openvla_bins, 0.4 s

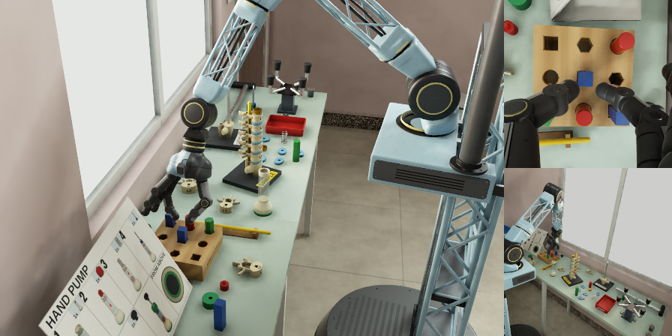R -186 126 1519, -17 98 13, -96 -19 20, 19, tips 0 -23 175, 30 95 176, 0 20 177, -30 95 176. Camera 1815, 2 -86 -51

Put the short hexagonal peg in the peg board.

136 64 159 131 117 121 81 128 119 129 128 145 117 128 137 129 128 147 116
